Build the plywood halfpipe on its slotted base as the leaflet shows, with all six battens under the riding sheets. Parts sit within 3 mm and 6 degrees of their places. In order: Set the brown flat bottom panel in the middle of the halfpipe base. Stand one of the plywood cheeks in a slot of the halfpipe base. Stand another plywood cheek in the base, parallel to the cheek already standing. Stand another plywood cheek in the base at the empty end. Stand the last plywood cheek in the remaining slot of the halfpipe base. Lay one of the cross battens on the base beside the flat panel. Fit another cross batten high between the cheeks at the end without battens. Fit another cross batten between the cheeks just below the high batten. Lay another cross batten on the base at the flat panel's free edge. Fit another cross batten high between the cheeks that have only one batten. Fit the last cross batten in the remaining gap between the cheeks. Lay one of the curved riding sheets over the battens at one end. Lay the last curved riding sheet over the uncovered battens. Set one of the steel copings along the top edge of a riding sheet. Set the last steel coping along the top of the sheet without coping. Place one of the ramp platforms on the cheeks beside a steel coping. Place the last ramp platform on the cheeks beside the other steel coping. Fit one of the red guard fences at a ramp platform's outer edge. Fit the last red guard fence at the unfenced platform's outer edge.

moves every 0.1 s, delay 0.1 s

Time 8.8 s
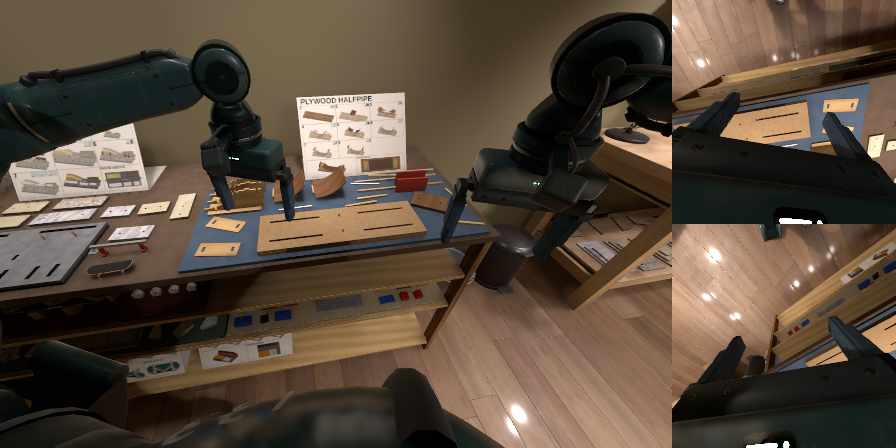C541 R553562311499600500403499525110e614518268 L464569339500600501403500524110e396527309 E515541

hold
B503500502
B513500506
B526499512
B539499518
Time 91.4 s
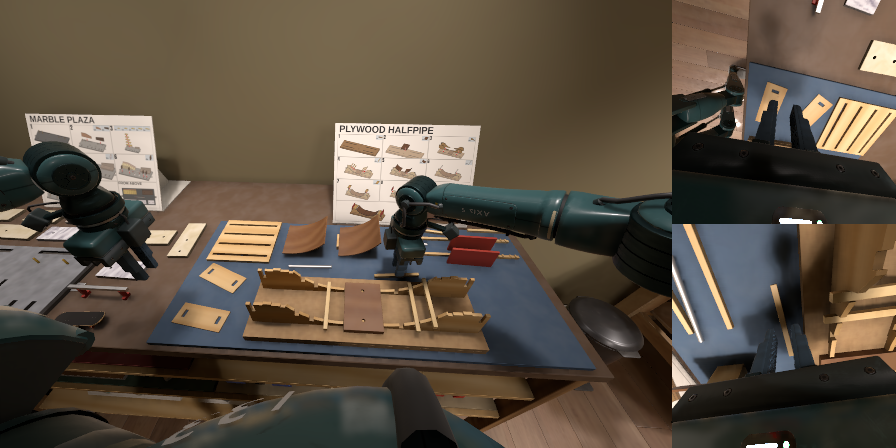C541 R536621347499600500503500400020e584545293 L408595325500600500506500600018e368534261 E515541

R500513500
R500507500
R500503500
hold
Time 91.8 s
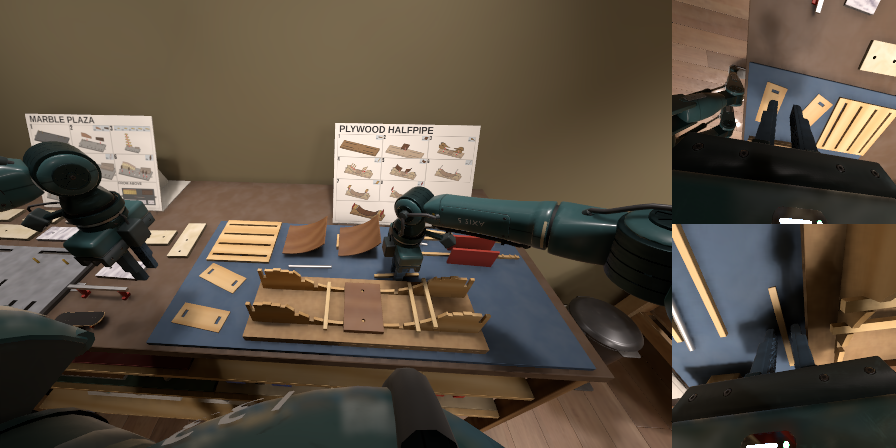C541 R536626347499600501503501400020e584547293 L408595325500600500506500600018e368534261 E515541

hold
R500500500500500500480
hold
hold
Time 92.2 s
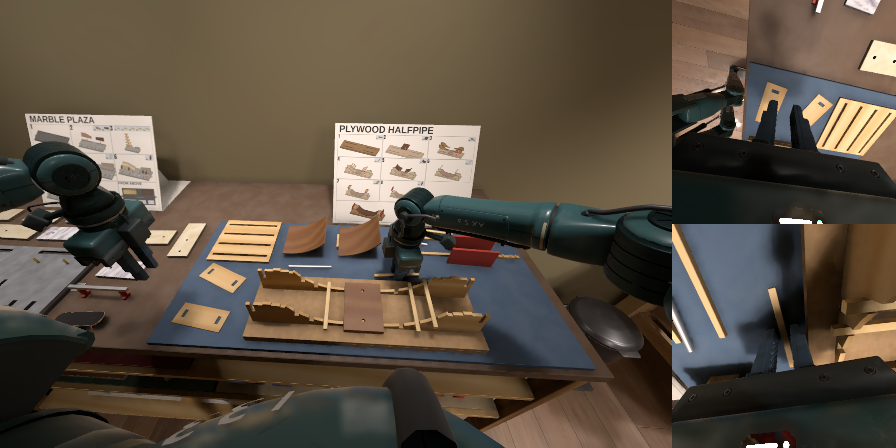C541 R536626347499600501503501400014e584547293 L408595325500600500506500600018e368534261 E515541

hold
hold
hold
R500495499500499500500
R500488498500497500500
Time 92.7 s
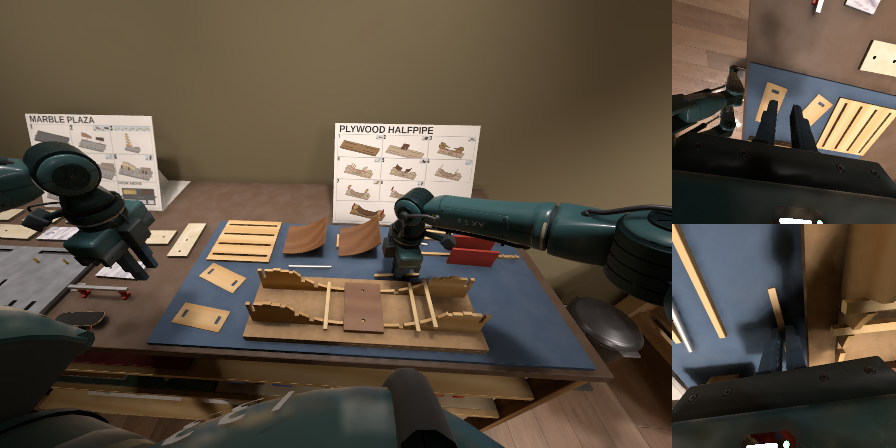C541 R536626347499600501503501400007e584547293 L408595325500600500506500600018e368534261 E515541

R499479495500491500500
R498474491500484500500
R498473487500478500500
R497476484499473500500
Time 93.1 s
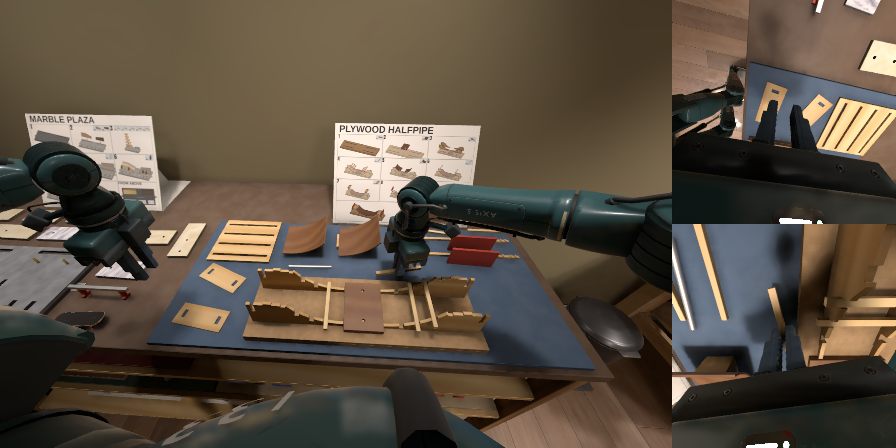C541 R536617344499600501520501402007e587543292 L408595325500600500506500600018e368534261 E515541

R497484482499471500500
R496491482499471499500
R497496482500471499500
R497498483500471500500
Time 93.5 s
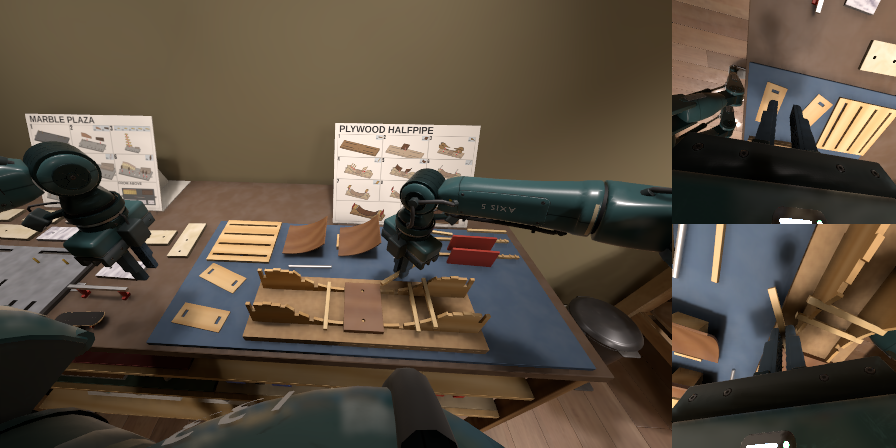C541 R534611335500600500562500422007e591538290 L408595325500600500506500600018e368534261 E515541

R497499483500471500500
R496500483499471500500
R496501482499471500500
R497503482500471500500
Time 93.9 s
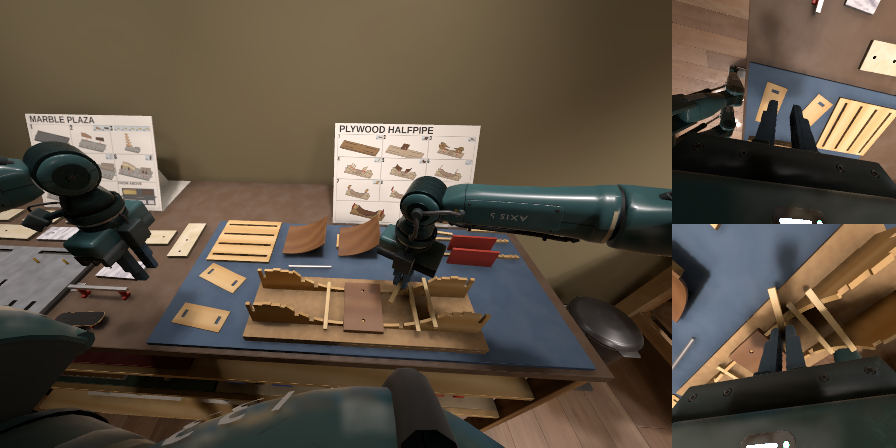C541 R533611329500600500587500450007e593538289 L408595325500600500506500600018e368534261 E515541

R497506483500472500500e503498498
R497509485500474500500 Le500499500
R497508489499481500500
R499505493500488500500
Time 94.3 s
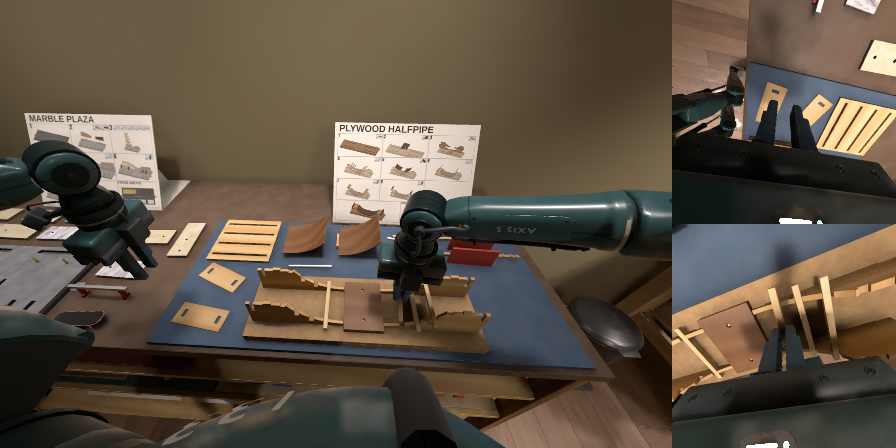C541 R532613322500600500599500487007e595537288 L408595325500600500506500600018e368535261 E515541

R499503496500494500500
hold
R500500500
hold
hold
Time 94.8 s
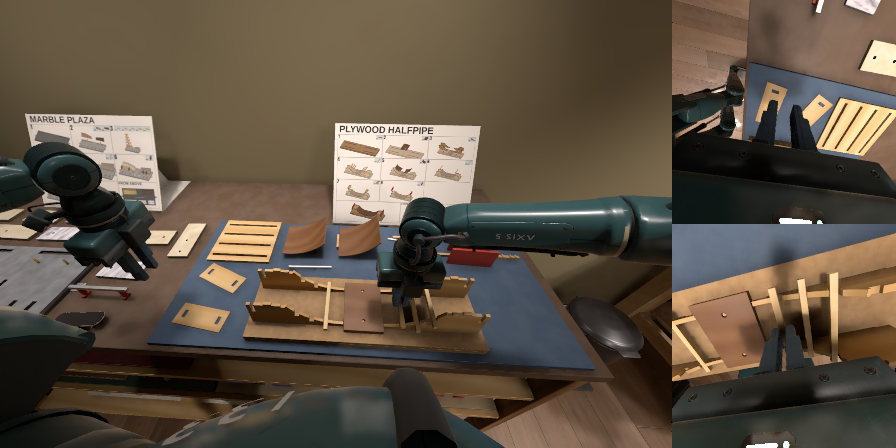C541 R531614321500600500600500495007e595538288 L408595325500600500506500600018e368534261 E515541

R500504500
R500508500500501501500
R500508500
R501505500
